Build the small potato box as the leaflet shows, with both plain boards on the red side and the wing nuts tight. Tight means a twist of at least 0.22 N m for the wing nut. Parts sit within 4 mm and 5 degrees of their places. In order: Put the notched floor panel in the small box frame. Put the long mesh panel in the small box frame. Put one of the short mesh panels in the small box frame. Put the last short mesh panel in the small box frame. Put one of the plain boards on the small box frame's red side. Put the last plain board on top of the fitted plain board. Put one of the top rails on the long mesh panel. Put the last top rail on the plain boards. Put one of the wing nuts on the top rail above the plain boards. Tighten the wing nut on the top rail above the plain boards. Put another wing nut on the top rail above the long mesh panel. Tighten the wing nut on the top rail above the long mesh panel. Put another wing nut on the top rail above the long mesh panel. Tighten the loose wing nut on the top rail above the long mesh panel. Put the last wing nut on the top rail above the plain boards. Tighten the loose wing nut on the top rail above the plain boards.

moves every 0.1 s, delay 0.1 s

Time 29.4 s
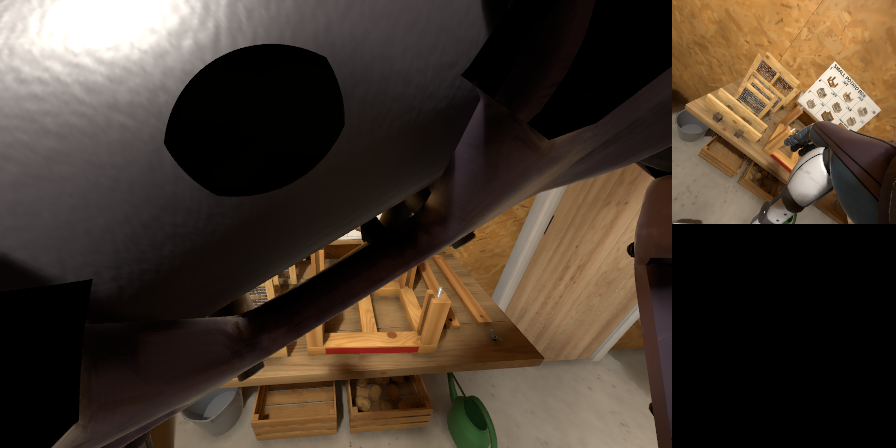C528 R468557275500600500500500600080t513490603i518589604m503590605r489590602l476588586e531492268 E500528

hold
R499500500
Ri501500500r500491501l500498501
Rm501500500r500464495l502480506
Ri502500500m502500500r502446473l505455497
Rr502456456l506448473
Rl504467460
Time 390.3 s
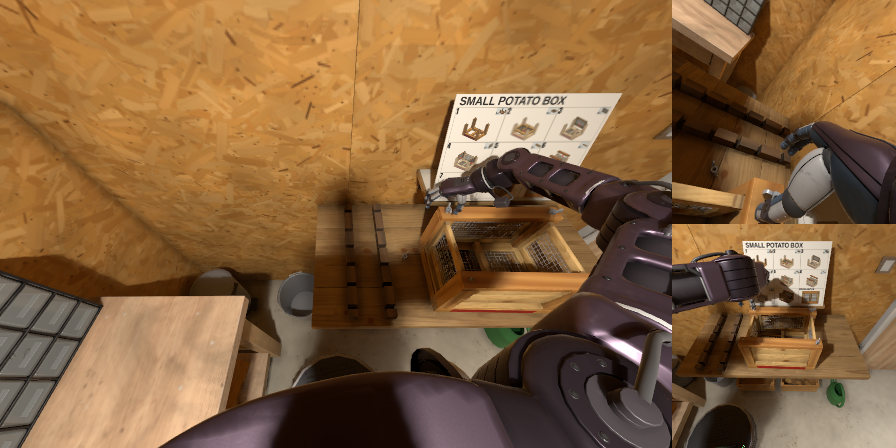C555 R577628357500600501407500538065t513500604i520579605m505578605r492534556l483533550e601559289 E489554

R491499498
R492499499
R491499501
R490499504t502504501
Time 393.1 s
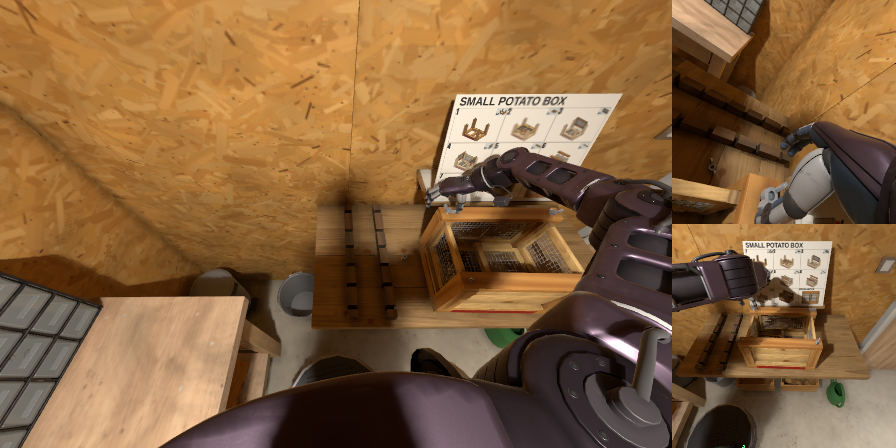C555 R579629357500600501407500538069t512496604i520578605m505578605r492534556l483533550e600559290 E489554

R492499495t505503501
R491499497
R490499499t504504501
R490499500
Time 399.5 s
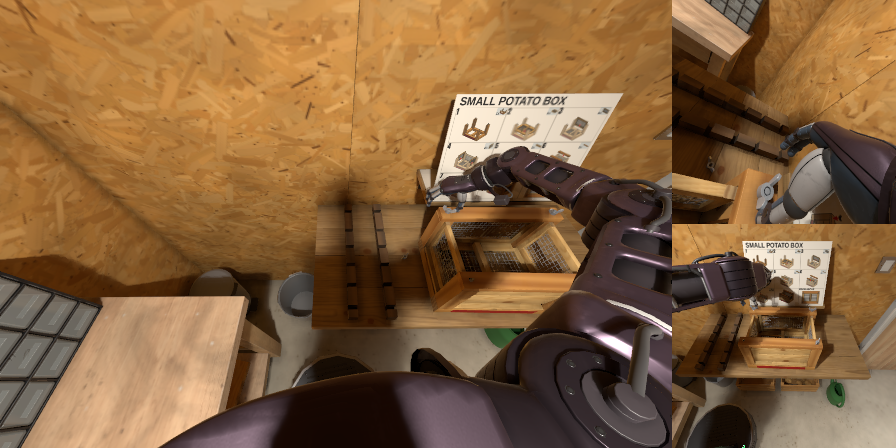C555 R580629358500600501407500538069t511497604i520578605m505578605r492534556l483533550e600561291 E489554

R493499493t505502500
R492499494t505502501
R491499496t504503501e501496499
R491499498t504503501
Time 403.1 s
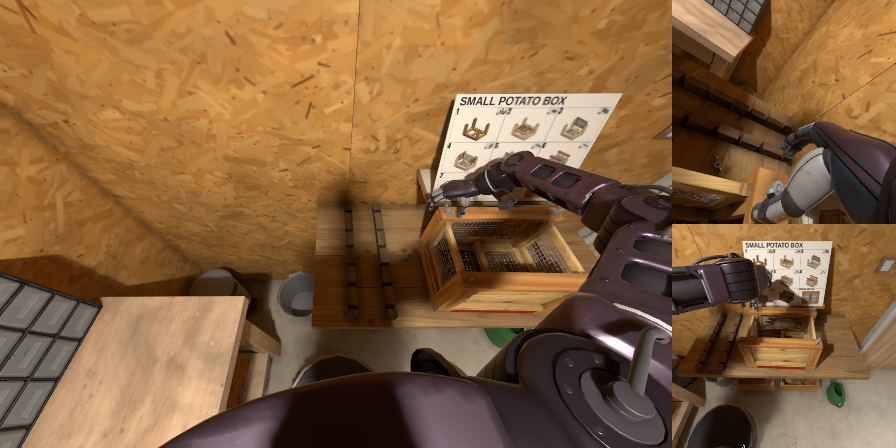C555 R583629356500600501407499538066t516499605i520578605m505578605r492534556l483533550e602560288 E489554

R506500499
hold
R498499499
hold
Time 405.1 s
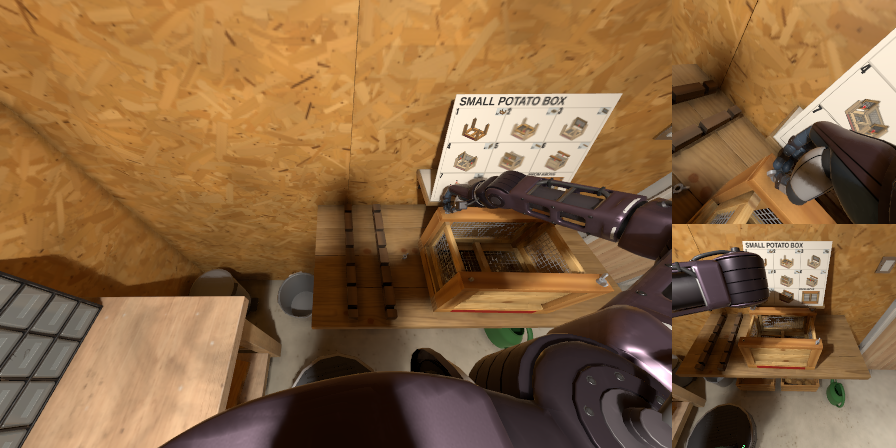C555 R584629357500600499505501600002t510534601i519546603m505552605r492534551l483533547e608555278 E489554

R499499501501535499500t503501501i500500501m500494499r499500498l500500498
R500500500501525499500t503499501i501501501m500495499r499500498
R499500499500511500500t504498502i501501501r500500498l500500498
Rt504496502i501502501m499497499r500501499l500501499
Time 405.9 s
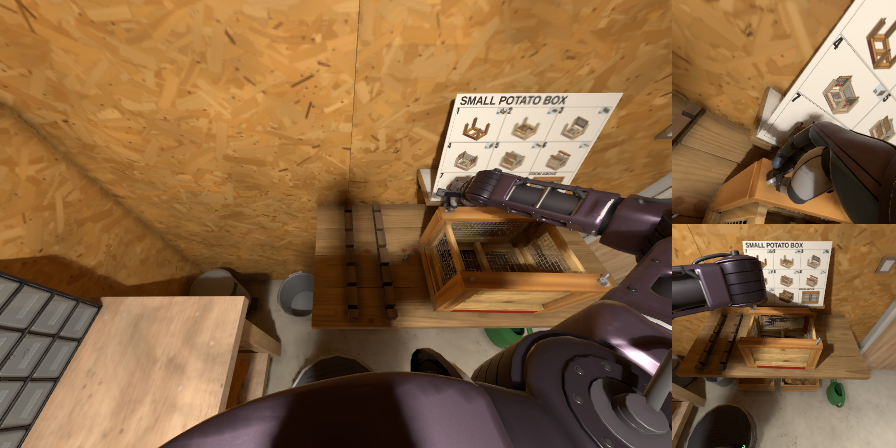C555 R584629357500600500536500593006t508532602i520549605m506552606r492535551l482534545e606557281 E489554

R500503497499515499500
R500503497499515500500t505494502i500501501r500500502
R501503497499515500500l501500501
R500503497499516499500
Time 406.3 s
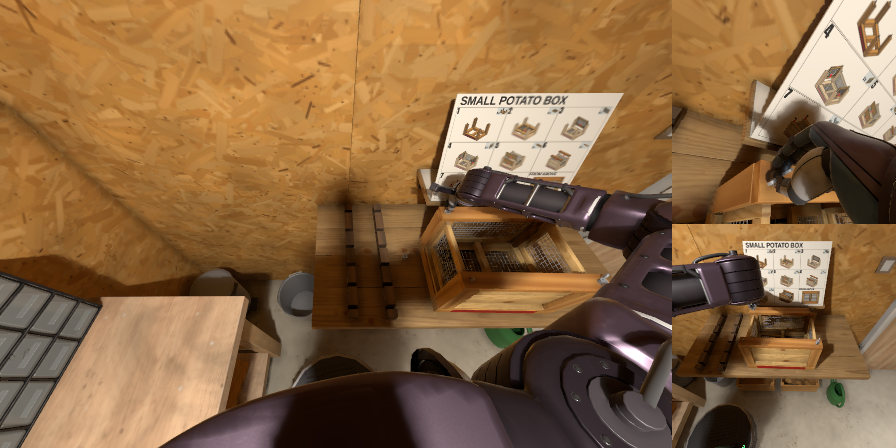C555 R585629358500600500557500582008t507531602i520550605m506553605r492534553l482533548e605558284 E489554

R500503497499516499500r500500501
R501503497499515500500t506494502i500504500m499502500l500500501
R501503497499515500500
R501503497499516499500
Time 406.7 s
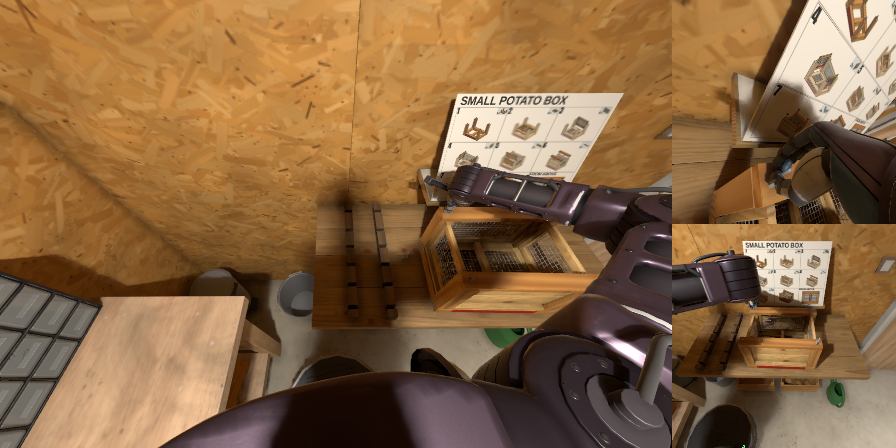C555 R585629358500600500571500570010t506530602i520553605m506554605r492534554l482533549e602559288 E489554

R501503497499513499500i500502500
R501502496499509500500
R500502496499506500500
R500503496499506500500
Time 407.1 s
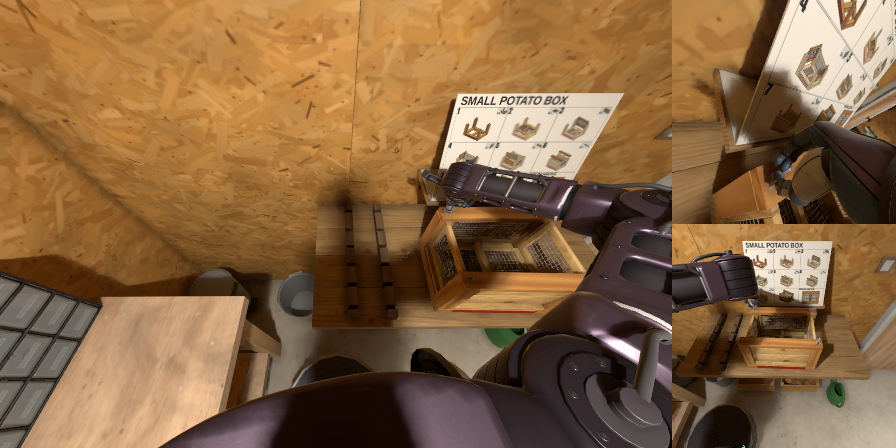C555 R585629358500600501580499560011t505530602i520554606m507554605r492534554l482533549e601559290 E489554

R500503496499506499500
R501503496498506499500
R501503496498506500500
R501502496499506500500
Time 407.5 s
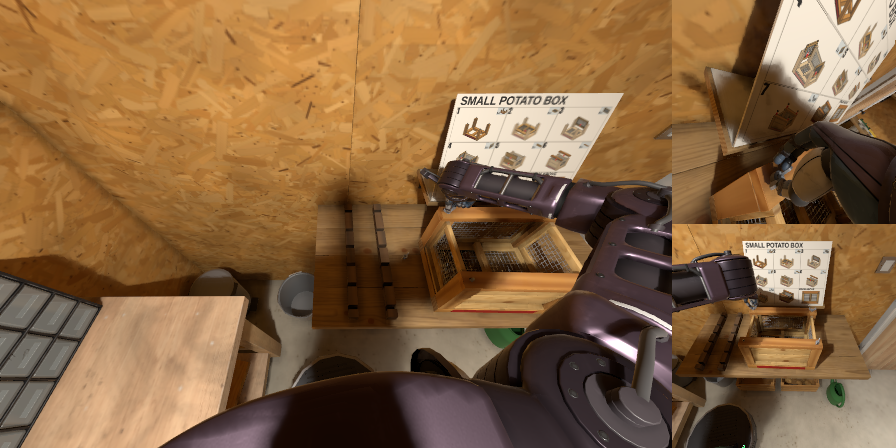C555 R585629358500600500584500554012t504530602i520554606m507554605r492534554l482533549e600560291 E489554

R501502496499506500500
R500503496499506500500
R500503496499507499500
R500502496498507499500e496497505
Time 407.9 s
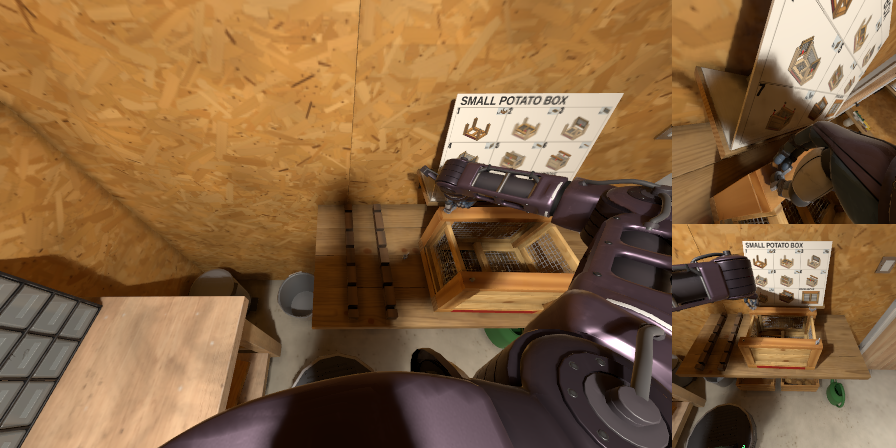C555 R585629358500600501588499548012t504530602i520554606m507554605r492534554l482533549e598560293 E489554

R500503496498506500500e496497505
R499499499501498500500e502503497
R499499498
hold
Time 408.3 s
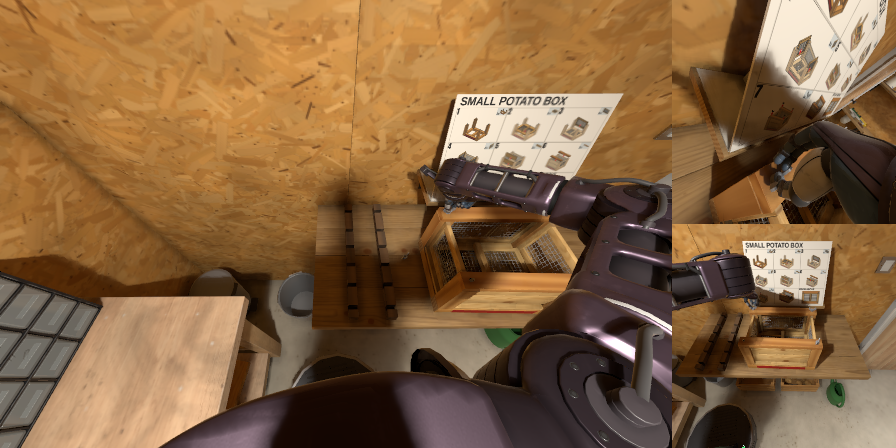C555 R585629359500600502587499549013t504529602i520554606m506554606r492534554l482533549e598560293 E489554

hold
hold
R498500497498491500500t508494502i500501500m499502500r500500501
R498499496497481500500t507488502i500507500m499507500
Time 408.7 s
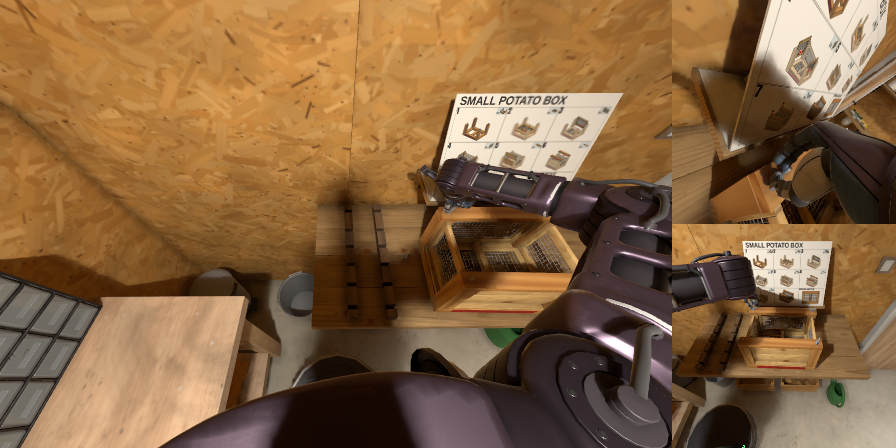C555 R585629358500600500582500557014t505528603i520555606m506555605r492534554l482533549e599560291 E489554

R498491496498477500500t506482502i500514500m500514500l500500501
R499484497500479500500t506483501i500514500m499514500
R499488498500488500500t503489500m500510500r500499501
R499496499
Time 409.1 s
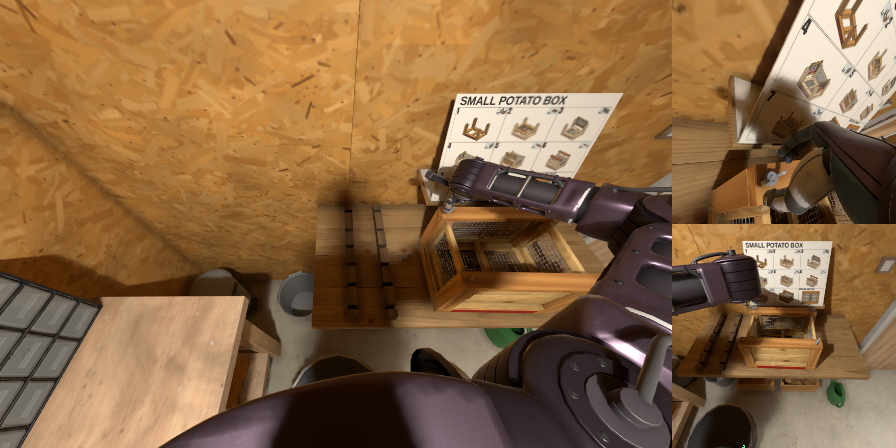C555 R584625358500600499566500575047t512510605i520569606m505570606r492534555l482533550e604558286 E489554

Rm500501500
R499499500500500500500
hold
Ri500501500
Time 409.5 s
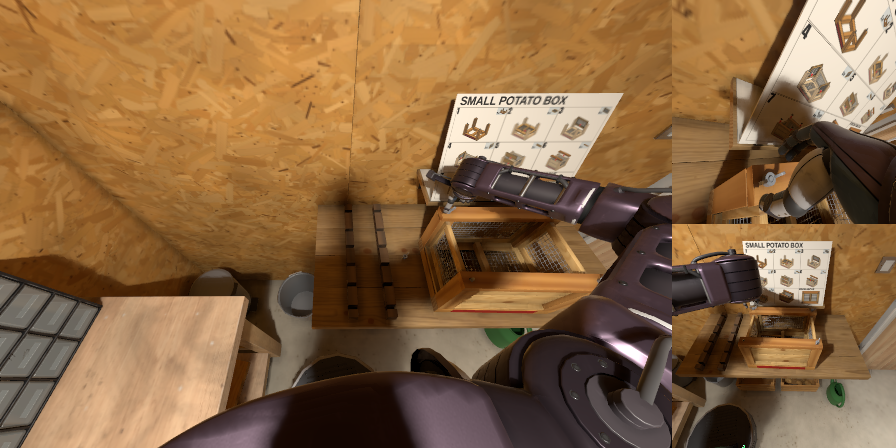C555 R585624357500600499566501575050t513508604i520570606m505571606r492533556l482533550e604558285 E489554

R499500499t500498500i500503500m500496498
Rt499492501i497509501m499484491
Rt500486500i495515499m499469473
Rt500485499i495515498m500472466
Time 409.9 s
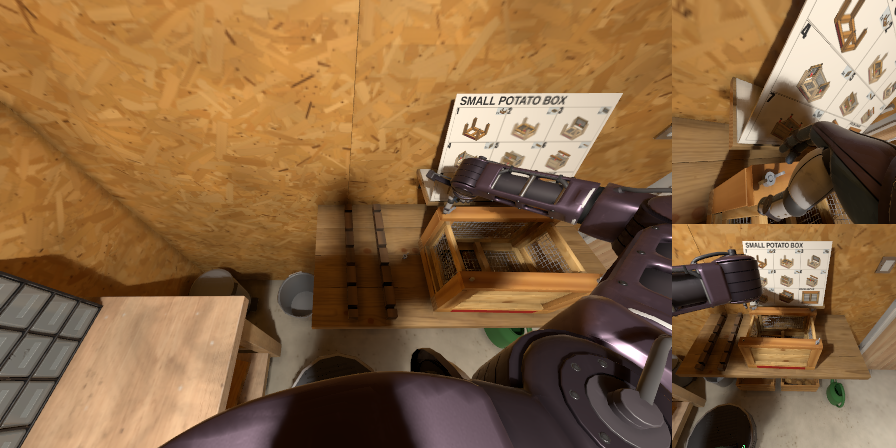C555 R584625357500600499566501575054t512498605i516582606m504546588r492533556l482533550e604558286 E489554

Rt500489498i495510498m501484468
Rm501495482
Rt500498499
Rm500500497
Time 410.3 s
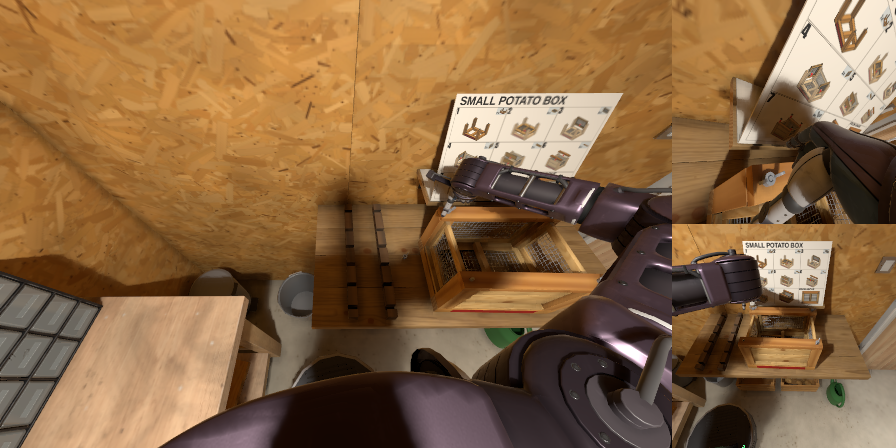C555 R584625357500600499566501575059t512490603i513588604m505537564r492533556l482533550e604558286 E489554

Rm500500499
hold
R495496501501498500500t500514501i500490501
R487490504504494498500t500517501i500488501
R475486508508488497500t500516501i500487500
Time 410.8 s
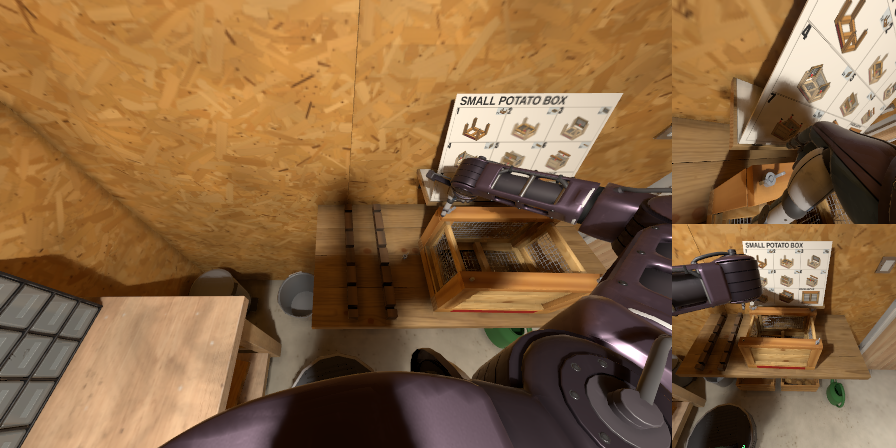C555 R582623358501600501563498578045t513500604i513579606m505537563r492533556l482533550e603558286 E489554

R460486513513481495500t500514500i500489499
R451487516517477494500t500507500i500488500
R448488518518475494500t500507500i500494500e491504512
R450490517517475494500i500495500e490504513
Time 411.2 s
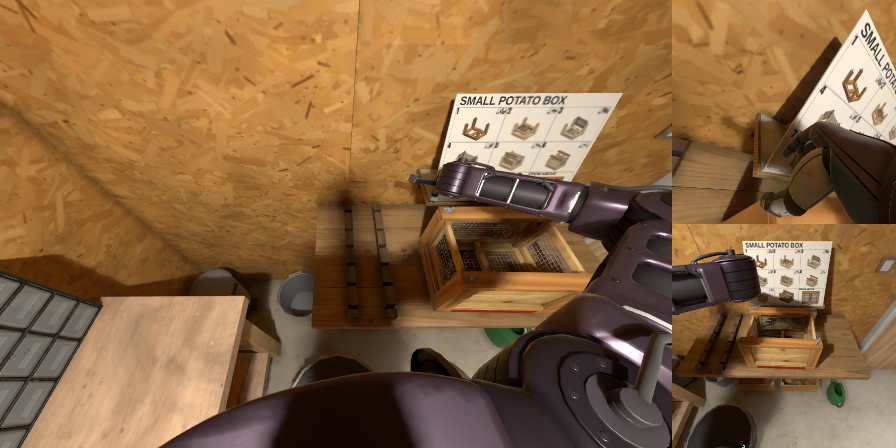C555 R566618365506597522539478589027t513512604i513567605m505537563r492533556l482533550e601559290 E489554

R456491515515478494500i500496500e490506512
R465492511513482495500t500503500e492505509
R475494508509487497500t501506499i501493499m500500499r500500499
R484496505506492498500t500501500i500499500m500500499
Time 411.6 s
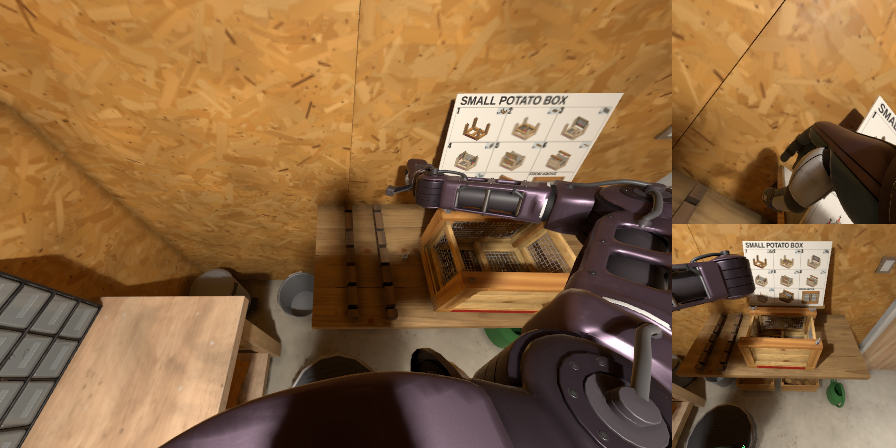C555 R548613372503590544506456590019t513517604i513561605m505536562r492533556l482533550e597561295 E489554

Rm500501500
R498499500501499500500m500500501
hold
hold
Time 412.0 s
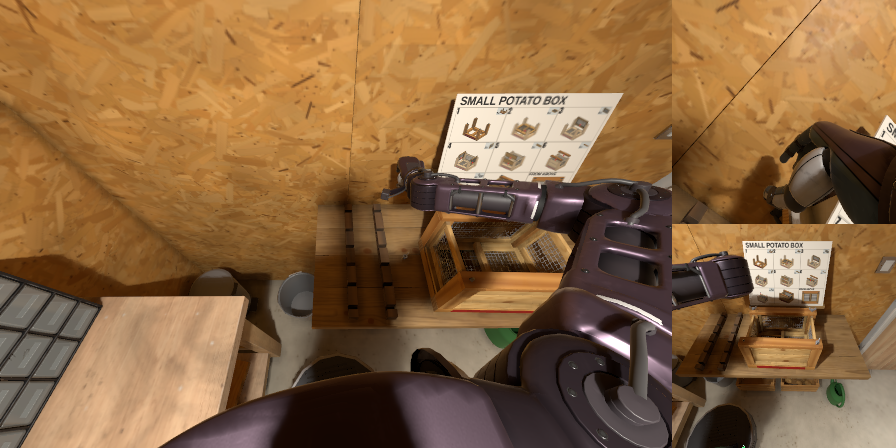C555 R546613373503589546503454589020t513516604i513562605m505537562r492533555l482533550e596561295 E489554

B498500497
Rr500500501 B492500485
R499499497 B482500467
B473501451
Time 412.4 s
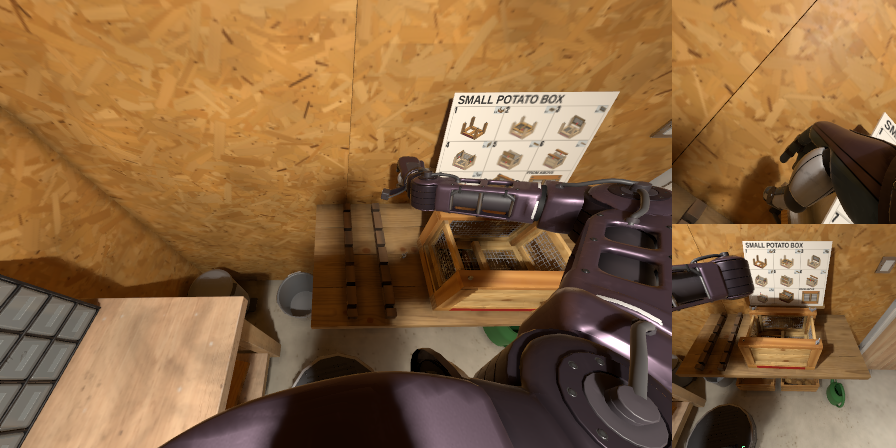C555 R546613373503589546503454589020t513516604i513562605m505537563r492533555l482533550e599561290 E489554

B469501443
B468501442
B471501448
B478501460
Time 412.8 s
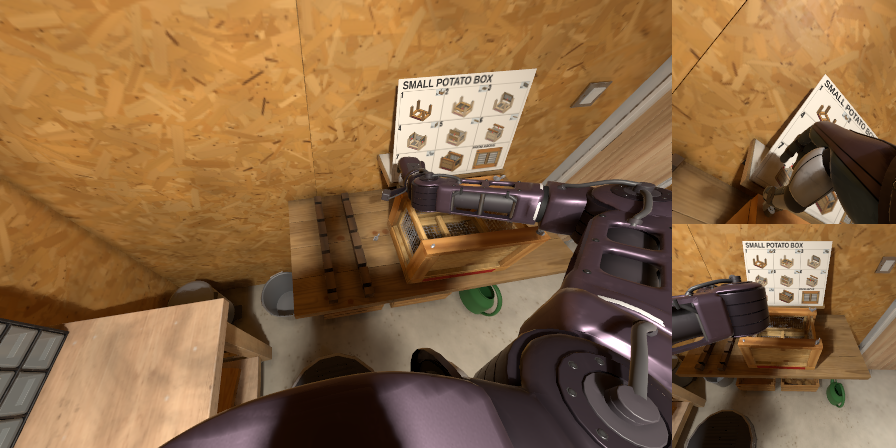C555 R546613373502588547503453588020t513516604i513562605m505537563r492533556l482533550e597561293 E489554

B489501478
hold
hold
hold
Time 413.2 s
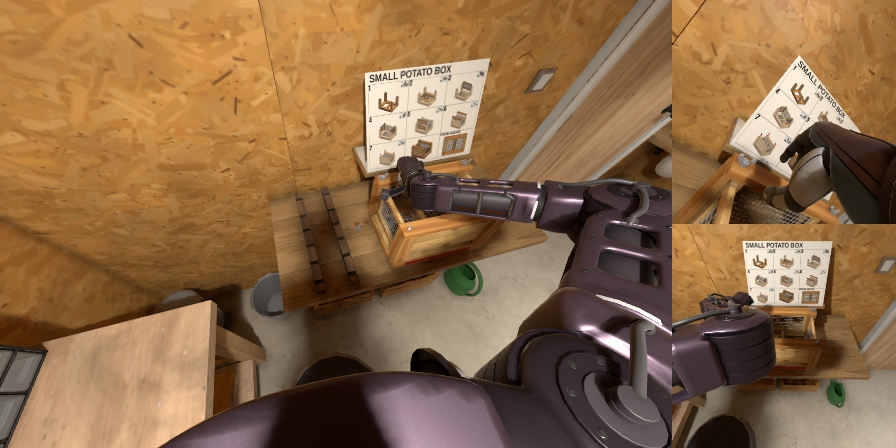C555 R546613373502589546503454589020t513516604i513562605m505537563r492533556l482533550e596561295 E489554

hold
hold
hold
hold
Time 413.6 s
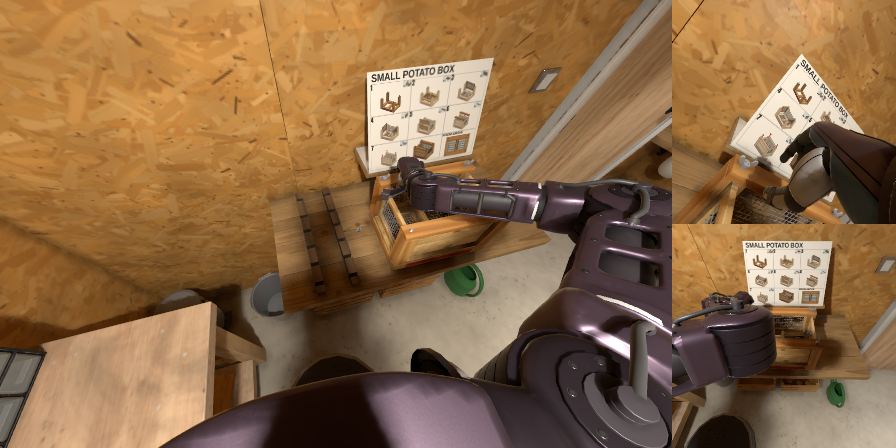C555 R546613373502589546503454589020t513516604i513562605m505537563r492533556l482533550e596561295 E489554

hold
R490506502495495495500
R480514503490489490500
R470522505485484486500
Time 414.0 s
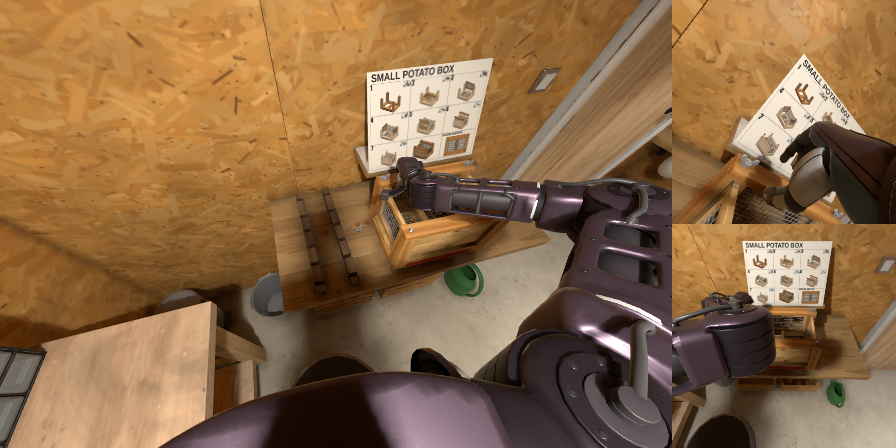C555 R542616374506592540493460592020t513516604i513562605m505537563r492533556l482533550e593561298 E489554

R463529507482480482500
R461538507482478481500e458497533
R465545506484478482500e453501531
R474550504489481486500e458512522
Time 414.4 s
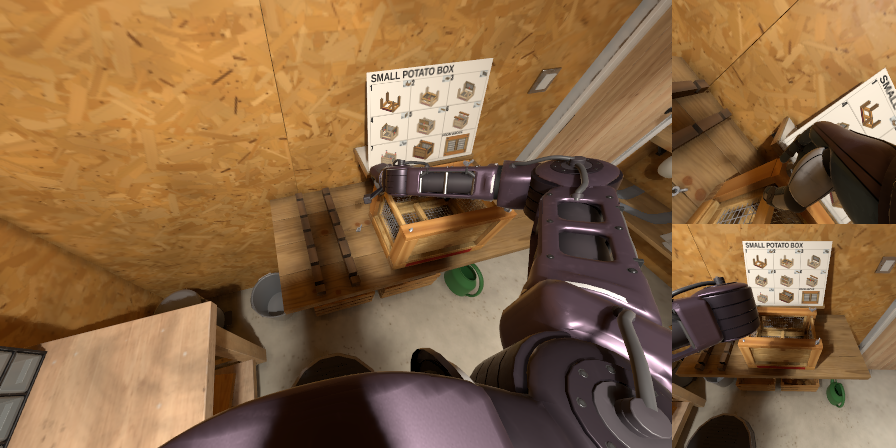C555 R528633376522596519457492590020t513516604i513562605m505537563r492533556l482533550e576561312 E489554

R483554502494485490500e464523513
R492557499497488494500
R497556498500490497500
R498552497501492498500
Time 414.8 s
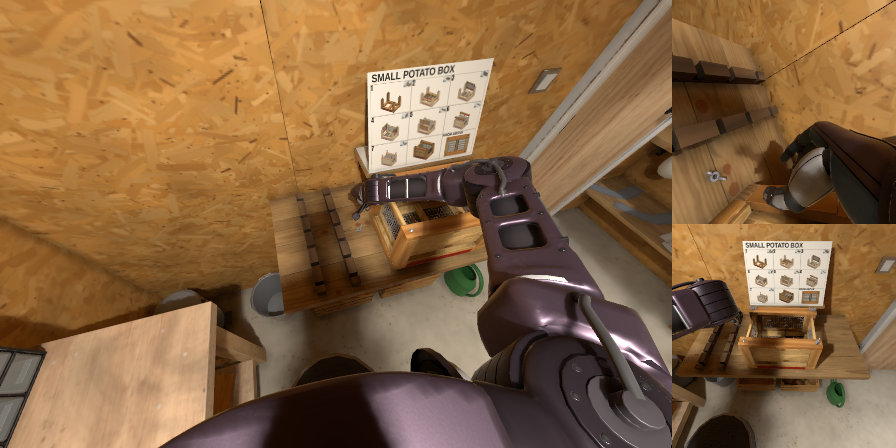C555 R523655377529594518441503581020t513516604i513562605m505537563r492533556l482533550e563573315 E489554

R498543498502493498500
R499533498502495498500
R499522498501497499500
R500511498
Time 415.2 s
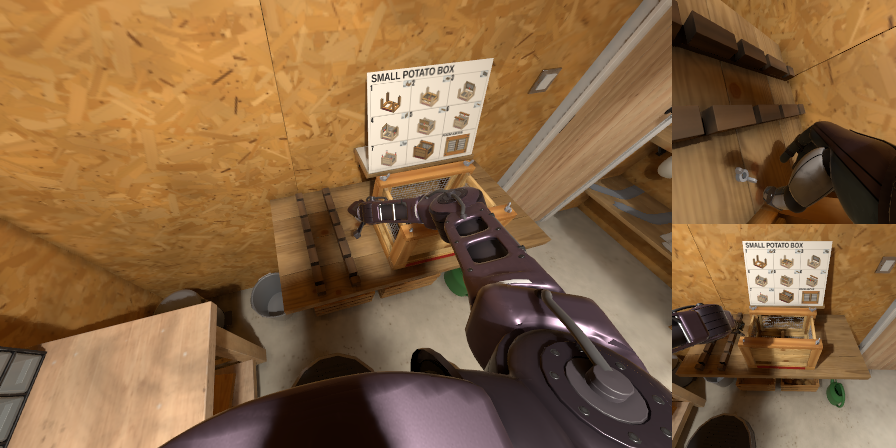C555 R523672377530593522434503575020t513516604i513562605m505537563r492533556l482533550e555585312 E489554

hold
hold
hold
R502511501
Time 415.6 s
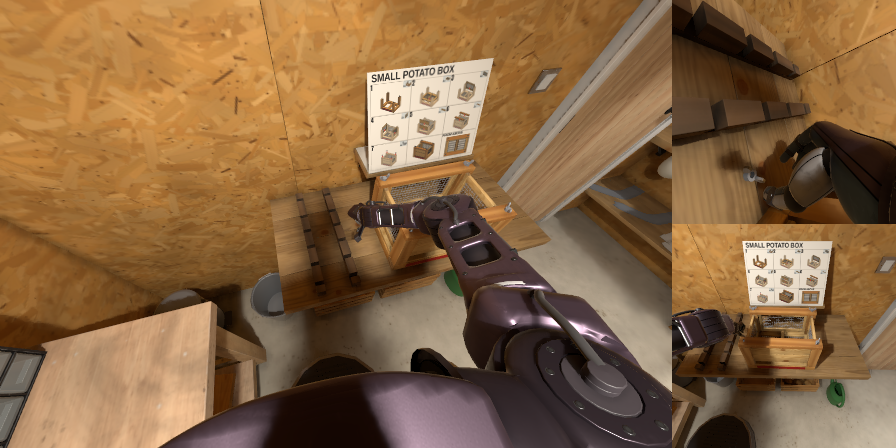C555 R523674377529593522433503575020t513516604i513562605m505537563r492533556l482533550e555586312 E489554

R506521504
R507523504
R506519503501501500500
R502510502
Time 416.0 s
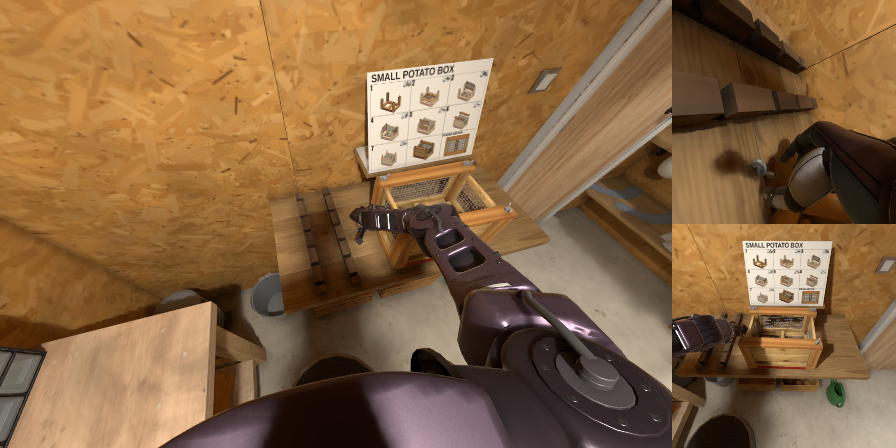C555 R526683379529593522434503575020t513516604i513562605m505537563r492533556l482533550e546594309 E489554

hold
hold
hold
hold
hold
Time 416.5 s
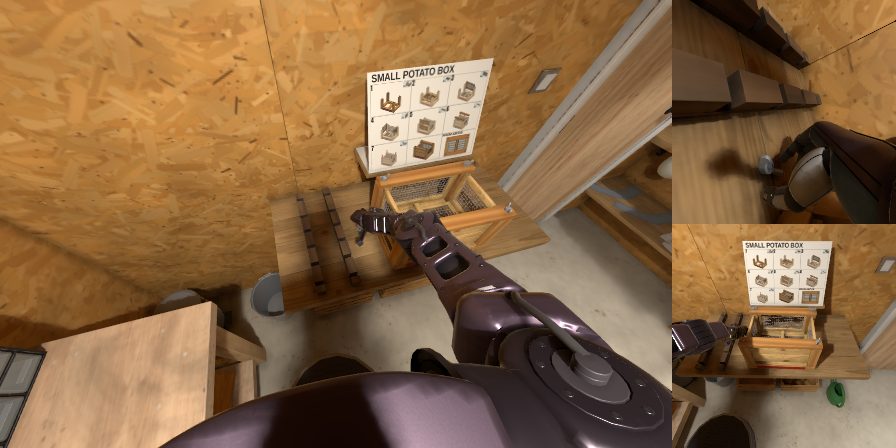C555 R526684379529593523434503575020t513516604i513562605m505537563r492533556l482533550e543595308 E489554

R500500499
R501500499
hold
hold
